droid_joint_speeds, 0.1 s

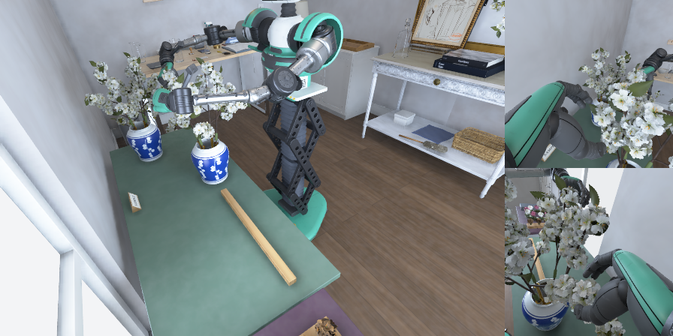R joints 78 66 -79 92 130 -54 -25, 494 -192 1183, -19 47 -87, 72 66 20, 48, tips 15 14 125, 24 74 125, 6 81 125, -10 42 59, -22 40 54. L joints 70 21 -35 39 111 -84 -29, 595 102 1241, -38 -68 -62, -67 67 -33, 68, tips 15 -5 125, 24 -89 125, 6 -89 125, -10 -40 66, -21 -39 59. Torso joints 428. Base. Camera 786 1019 1591, -37 -71 -60, -85 52 -9

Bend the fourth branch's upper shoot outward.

[0.00, -0.01, 0.01, -0.02, 0.02, -0.03, -0.01, 0.65, 0.000, 0.000, 0.000, 0.000, 0.000, 0.000, 0.000, 0.000, 0.000, 0.000, 0.000, 0.000, 0.000, 0.000, 0.000, 0.33, -0.01, -0.63, 0.10, 0.18, 0.21, -0.33, 0.29, 0.000, 0.000, 0.000, 0.000, 0.000, 0.000, 0.000, 0.000, 0.000, 0.000, 0.000, 0.000, 0.000, 0.000, 0.000, -0.006, 0.000, 0.000, 0.00]
